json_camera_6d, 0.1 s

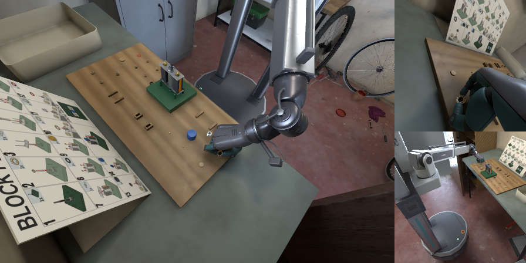R 68 70 562, -15 49 86, -99 -13 -10, 3, tips 18 31 103, 18 63 105, 6 34 80, -8 30 73, -17 31 65. Base. Camera 1325, 11 -49 -86
{"arm": {"position": [0.068, 0.070, 0.562], "rotation": [-0.066, 0.859, -0.508, -0.986, -0.133, -0.096], "gripper": 0.003, "thumb": [0.018, 0.031, 0.103], "index": [0.018, 0.063, 0.105], "middle": [0.006, 0.034, 0.080], "ring": [-0.008, 0.030, 0.073], "little": [-0.017, 0.031, 0.065]}, "base": [0.000, 0.000, 0.000]}

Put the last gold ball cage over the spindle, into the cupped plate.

{"arm": {"position": [0.067, 0.076, 0.559], "rotation": [-0.066, 0.858, -0.509, -0.986, -0.133, -0.096], "gripper": 0.001, "thumb": [0.018, 0.031, 0.103], "index": [0.018, 0.061, 0.104], "middle": [0.006, 0.034, 0.081], "ring": [-0.008, 0.030, 0.071], "little": [-0.017, 0.031, 0.066]}, "base": [0.000, 0.000, 0.000]}
